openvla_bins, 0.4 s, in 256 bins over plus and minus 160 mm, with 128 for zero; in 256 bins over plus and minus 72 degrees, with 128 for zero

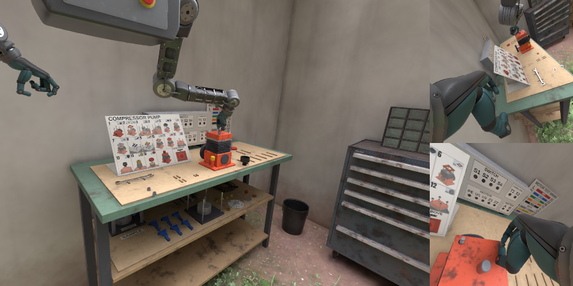R 31 -69 1234, -6 97 24, -30 -25 92, 1, tips 16 35 105, 18 59 107, 6 44 65, -10 41 57. L -646 -168 772, -6 97 24, -54 17 -82, 30, tips 15 -16 107, 16 -78 108, 6 -44 74, -10 -40 66. Base. Camera 425, 6 -97 -24

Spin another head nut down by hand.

129 129 127 123 201 145 0 128 128 128 128 128 128 128 129 127 128 128 128 128 128 128 128 128 128 80 128 128 128 128 128 128 128 128 128 128 128 128 128 128 128
